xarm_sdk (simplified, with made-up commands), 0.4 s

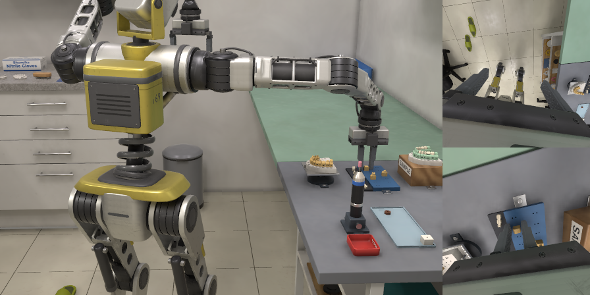R 375 -586 27, 0 0 -100, 33 -94 0, 22. L 404 -3 334, 0 0 -100, 0 -100 0, 110. Base. Camera -1240 -626 612, 90 29 -32, 30 -95 0
right.set_servo_cartesian([374.7, -586.3, 27.2, 180.0, 0.2, 19.3])
right.set_gripper_position(170)
left.set_servo_cartesian([403.6, -2.6, 334.3, 179.9, -0.1, 0.1])
left.set_gripper_position(850)
base.move(0.0, 0.0, 0.0)

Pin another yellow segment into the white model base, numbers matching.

right.set_servo_cartesian([374.5, -586.4, 27.4, 179.9, 0.1, 19.3])
right.set_gripper_position(123)
base.move(-0.1, 0.1, 0.0)
